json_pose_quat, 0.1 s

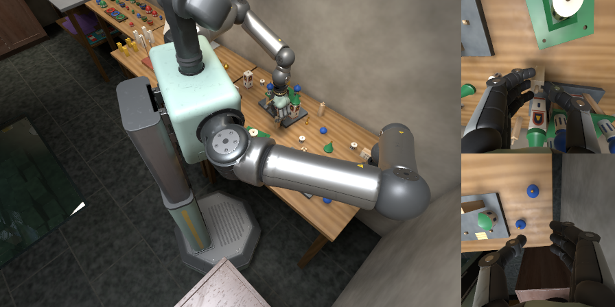R 524 -320 972, 0 0 -100, 36 -93 0, 39, tips 0 -29 145, 23 27 147, 0 28 147, -23 27 146. L 447 166 916, 2 -5 -100, -29 96 -6, 17, tips 0 17 144, 23 -13 146, 0 -18 147, -23 -13 146. Base. Camera -33 -574 1865, 16 54 -82, 93 -36 -5
{"right": {"position": [0.524, -0.320, 0.972], "rotation": [0.001, -0.983, -0.185, -0.002], "gripper": 0.039, "thumb": [0.000, -0.029, 0.145], "index": [0.023, 0.027, 0.147], "middle": [0.000, 0.028, 0.147], "ring": [-0.023, 0.027, 0.146]}, "left": {"position": [0.447, 0.166, 0.916], "rotation": [0.005, -0.145, 0.989, -0.027], "gripper": 0.017, "thumb": [0.000, 0.017, 0.144], "index": [0.023, -0.013, 0.146], "middle": [0.000, -0.018, 0.147], "ring": [-0.023, -0.013, 0.146]}, "base": [0.000, 0.000, 0.000]}

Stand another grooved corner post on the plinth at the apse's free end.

{"right": {"rotation": [0.001, -0.983, -0.185, -0.003], "index": [0.023, 0.027, 0.146], "ring": [-0.023, 0.028, 0.146]}, "left": {"position": [0.442, 0.117, 0.934], "rotation": [0.004, -0.149, 0.988, -0.031], "gripper": 0.002, "thumb": [0.000, 0.012, 0.142], "middle": [0.000, -0.011, 0.145]}}
